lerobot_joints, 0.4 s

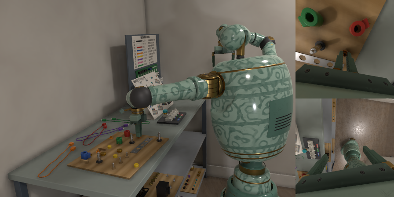R joints 140 50 -96 107 -107 134 -134, 408 -236 332, 0 0 -100, -57 -82 0, 110. L joints 101 86 -104 116 112 -93 96, 391 430 31, 1 -1 -100, 60 -80 1, 12. Torso joints 286. Base. Camera -752 1056 537, 83 -51 -23, -53 -85 -6
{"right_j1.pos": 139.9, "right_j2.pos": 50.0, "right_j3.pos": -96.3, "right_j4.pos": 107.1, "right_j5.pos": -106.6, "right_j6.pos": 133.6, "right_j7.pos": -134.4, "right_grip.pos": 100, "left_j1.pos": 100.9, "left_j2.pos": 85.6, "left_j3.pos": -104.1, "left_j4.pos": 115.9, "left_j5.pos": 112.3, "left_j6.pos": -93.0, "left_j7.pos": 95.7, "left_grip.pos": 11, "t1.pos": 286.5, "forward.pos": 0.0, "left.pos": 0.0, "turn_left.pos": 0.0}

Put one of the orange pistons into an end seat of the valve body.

{"right_j1.pos": 139.9, "right_j2.pos": 50.0, "right_j3.pos": -96.3, "right_j4.pos": 107.0, "right_j5.pos": -106.7, "right_j6.pos": 133.5, "right_j7.pos": -134.5, "right_grip.pos": 100, "left_j1.pos": 104.2, "left_j2.pos": 83.1, "left_j3.pos": -100.5, "left_j4.pos": 117.3, "left_j5.pos": 119.0, "left_j6.pos": -101.0, "left_j7.pos": 102.6, "left_grip.pos": 0, "t1.pos": 286.4, "forward.pos": 0.0, "left.pos": 0.0, "turn_left.pos": 0.0}
